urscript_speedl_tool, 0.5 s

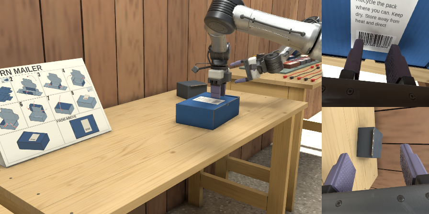R 342 289 1648, -90 31 30, -29 -95 9, 70. L 232 339 1436, -1 100 0, 55 0 83, 36. Camera 451, 0 26 96, 100 0 0

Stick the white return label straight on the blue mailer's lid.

speedl(in_tool([0.000, 0.000, 0.000, 0.00, 0.00, 0.00]), a=5) # right
rq_move(66) # right
speedl(in_tool([-0.053, -0.135, -0.072, 0.00, 0.00, 0.00]), a=5) # left
rq_move(91) # left
